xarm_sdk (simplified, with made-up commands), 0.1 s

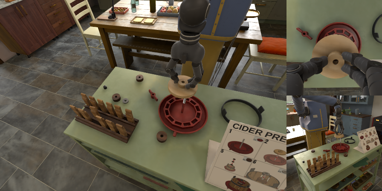R 716 -1 237, 1 1 -100, 0 100 1, 28, tips 0 -25 176, 15 26 178, -15 26 178. Camera 1145 64 652, -55 -34 -77, -43 90 -9
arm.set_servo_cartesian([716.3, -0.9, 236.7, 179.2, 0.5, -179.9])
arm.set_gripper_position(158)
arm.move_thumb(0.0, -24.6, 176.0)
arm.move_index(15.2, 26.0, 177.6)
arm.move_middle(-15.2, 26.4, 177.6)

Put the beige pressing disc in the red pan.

arm.set_servo_cartesian([720.5, 19.8, 225.2, 178.7, 0.7, -179.9])
arm.set_gripper_position(75)
arm.move_thumb(0.0, -6.0, 168.9)
arm.move_index(15.2, 11.9, 173.2)
arm.move_middle(-15.2, 12.2, 173.3)
